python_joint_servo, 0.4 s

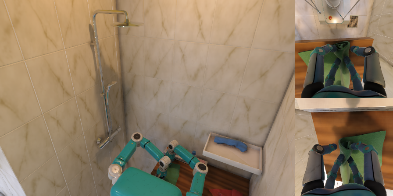R joints 91 20 -64 73 -93 89 26, 495 32 53, 0 15 -99, -71 -70 -11, 38, tips 0 -31 123, 32 0 123, 0 20 127, -7 0 123. L joints 105 27 -81 115 -79 87 -117, 303 24 50, 1 14 -99, -70 71 10, 38, tips 0 31 123, 31 0 123, 0 -20 127, -7 0 123. Torso joints 329. Base. Camera -615 -357 1357, 77 42 -49, 47 -88 0
right.servo_j([1.582, 0.344, -1.119, 1.282, -1.622, 1.554, 0.447])
right.gripper.move(0.038)
right.move_thumb(0.000, -0.031, 0.123)
right.move_index(0.032, 0.000, 0.123)
right.move_middle(0.000, 0.020, 0.127)
right.move_ring(-0.007, 0.000, 0.123)
left.servo_j([1.827, 0.464, -1.406, 2.008, -1.382, 1.521, -2.045])
left.gripper.move(0.038)
left.move_thumb(0.000, 0.031, 0.123)
left.move_index(0.031, 0.000, 0.123)
left.move_middle(0.000, -0.020, 0.127)
left.move_ring(-0.007, 0.000, 0.123)
torso.move(0.329)
base.move(0.000, 0.000, 0.000)

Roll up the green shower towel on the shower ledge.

right.servo_j([1.493, 0.465, -1.069, 1.423, -1.616, 1.480, 0.439])
right.gripper.move(0.023)
right.move_index(0.033, 0.000, 0.124)
right.move_middle(0.000, 0.013, 0.124)
right.move_ring(-0.005, 0.000, 0.122)
left.servo_j([1.874, 0.321, -1.432, 1.853, -1.333, 1.597, -2.058])
left.gripper.move(0.023)
left.move_thumb(0.000, 0.030, 0.123)
left.move_middle(0.000, -0.014, 0.125)
left.move_ring(-0.005, 0.000, 0.122)
